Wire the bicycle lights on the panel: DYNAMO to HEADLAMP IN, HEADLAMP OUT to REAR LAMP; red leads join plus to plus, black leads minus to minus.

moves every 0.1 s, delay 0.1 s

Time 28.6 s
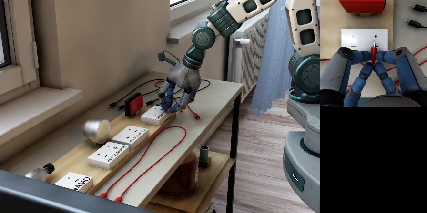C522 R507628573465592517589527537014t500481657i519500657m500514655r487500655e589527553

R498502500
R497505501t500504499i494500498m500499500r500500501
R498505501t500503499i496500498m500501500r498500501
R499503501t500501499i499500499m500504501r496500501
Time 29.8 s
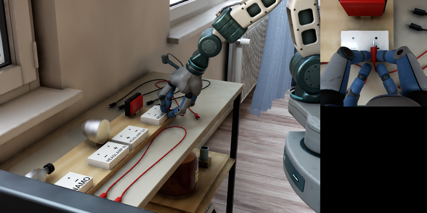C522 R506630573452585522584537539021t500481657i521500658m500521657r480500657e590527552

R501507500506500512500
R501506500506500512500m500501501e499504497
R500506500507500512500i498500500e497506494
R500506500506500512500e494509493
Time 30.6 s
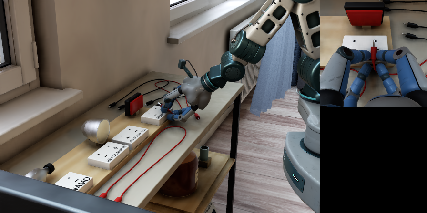C522 R506632573433567531573552544023t500479658i521500658m500521658r480500657e590530549

Ri497500498
Rt500502499
hold
R500501500i497500498
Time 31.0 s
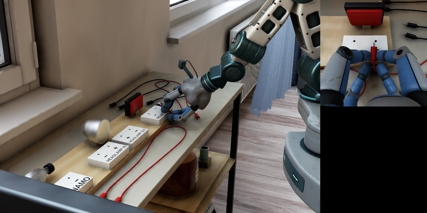C522 R506632573433567532573552544022t500479658i521500657m500521658r480500657e590530549

Rt500501500i498500500m500495500r504500500
R501500499t500503499i495500498m500494498r505500498
R502499499t500505498i493500497m500492496r507500497e506502499
Rt500506498i492500497m500493497r506500497
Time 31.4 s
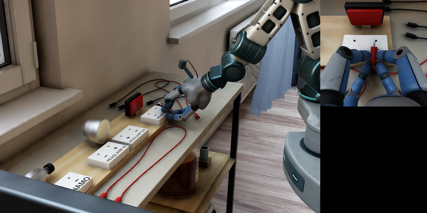C522 R506632573433567532573552544017t500480657i520500657m500516657r484500656e591530548

Rm500496498
R500497499
R501493500499500499500i493500497m500498499
R499487501497500493500r502500499
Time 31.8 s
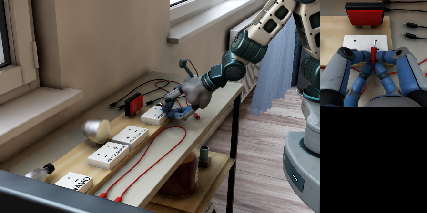C522 R507630572433567531573552544014t500480657i519500657m500513655r487500655e593529549

R496483502494500486500
R493485501492500483500
R492489501491500483500
R490492502492500483500
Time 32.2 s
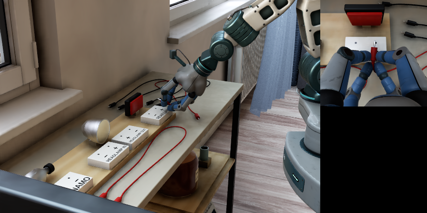C522 R505625573450583523583539539014t500481658i519500657m500513655r487500655e595528552

R489492503492500483500
R489493503492500482500
R489494503492500482500
R490495503492500483500
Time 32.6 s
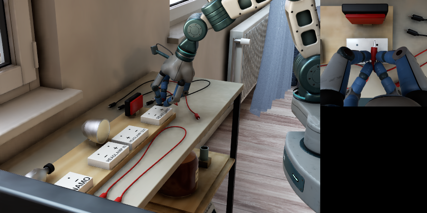C522 R501622574473595513591521536014t500480658i519500657m500513655r487500655e583530554

R491495503492500483500
R493496503492500483500
R494497502493500484500
R497498501496500489500
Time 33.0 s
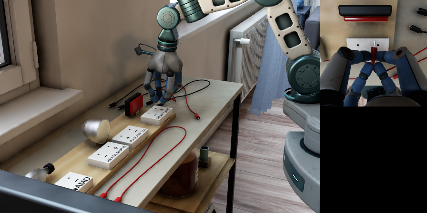C522 R499620575496600502594503535014t500480658i519500657m500513655r487500655e568534558

hold
hold
hold
R499500500496500494500e488509506
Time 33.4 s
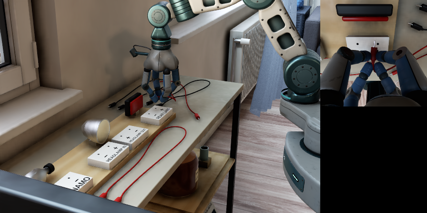C522 R498620575500600500594499535014t500481658i519500657m500513655r487500655e566535558

R500499501493501487500
R499500503492501483500
R499500503493500483500
R500500504493500484500
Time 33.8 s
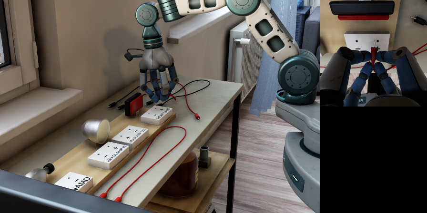C522 R499620575521597490592483535014t500481658i519500657m500513655r487500655e553542562

R500500504493500485500
R500500502494500485500
R501500501494500485500
R501503501494500487500
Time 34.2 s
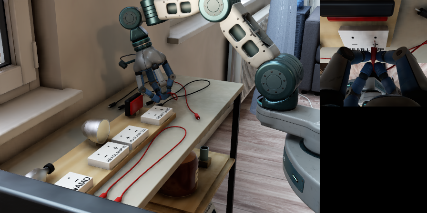C522 R500619576541589481587468537014t500480658i519500657m500513655r487500655e536546558

R500509500
R499512500
R500509501
R498505501502500503500
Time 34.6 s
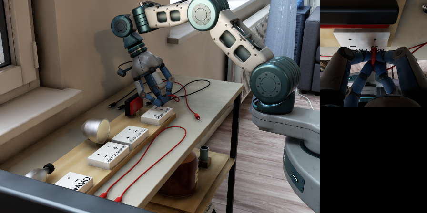C522 R500623576547586478585464539014t500481658i519500657m500513655r487500655e531551559

R497501502504500508500
R497500503506500512500e528486512
R497501503506500514500
R498501503506500514500
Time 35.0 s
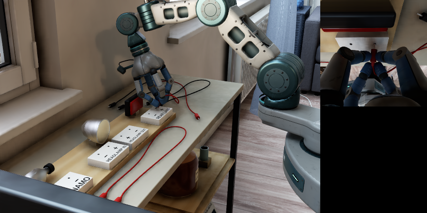C522 R498624577534593485589473536012t500481657i518500657m500512655r487500655e542547563

R497501502505500514500e530489499
R496501501505500514500
R495502502506500514500
R496502504507500514500
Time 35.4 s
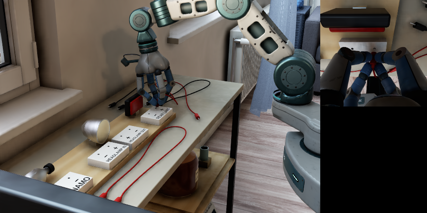C522 R496624578515599493593488535011t500483657i516500656m500513655r486500656e553542562

R496502503507500514500
R496501502505500511500t500502499
Ri498500499r502500499
Rt500501500i499500500m500499500r501500500
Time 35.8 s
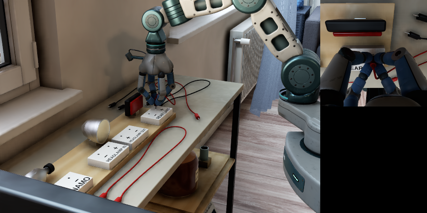C522 R495624580500600500594500534010t500484656i515500655m500513655r486500655e561538560

hold
Rr502500500
R500502500t500504498i494500497m500494497r507500497
R500503500t500507497i490500495m500490495r511500495
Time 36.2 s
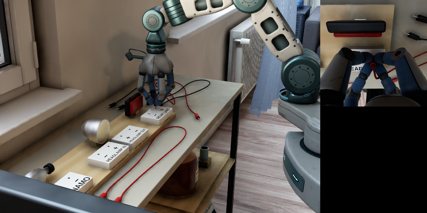C522 R494625580500600500594500534010t500484656i515500656m500513656r486500656e561538560

R500505501t500507496i489500494m500489494r512500494
R500507501t500508496i487500494m500488494r513500493
R500509501t500509495i486500492m500486492r515500491
R500510500t500510495i485500492m500485492r516500491
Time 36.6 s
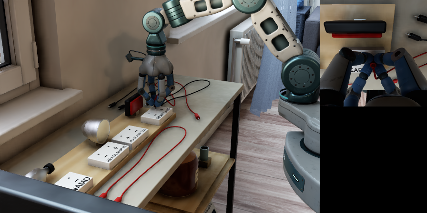C522 R494626580500600500594500534008t500485656i513500655m500512655r487500655e560539561

R500511500
R500513500
R500512501
hold
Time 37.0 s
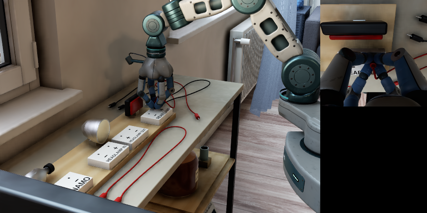C522 R494628580500600500594500534007t500486655i513500655m500512655r487500655e560539561

hold
R501504500
R501499500t500509495m500486492
R501498500t500506497i490500495m500491495r510500495
Rt500499500i500500499m500501500r500500499
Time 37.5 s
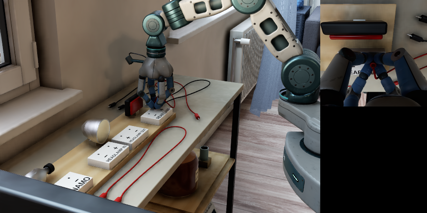C522 R494628580500600500594500534008t500485656i513500655m500512655r487500655e560539561

R500498500t500495502i507500502m500508502r493500502
Rt500494502i508500502m500509503r492500502
R500499500t500495501i507500502m500509502r492500502
Rt500498500i503500501m500507502r496500501
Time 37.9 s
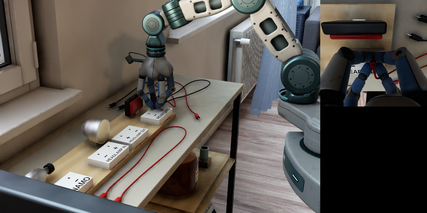C522 R494627580500600500594500534019t500480657i519500657m500518657r481500657e560539561

Rm500505501r499500500
Rr501500500
hold
hold
R500495500t500497500i503500500m500504500r497500500
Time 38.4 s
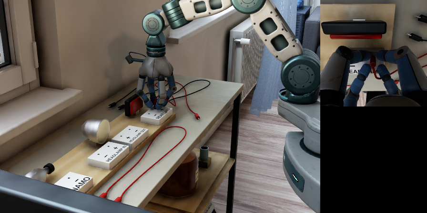C522 R494627580500600500594500534026t500479657i521500657m500524658r479500658e560539561

R500489500
R501481499
R503477498
R505474498m500500499
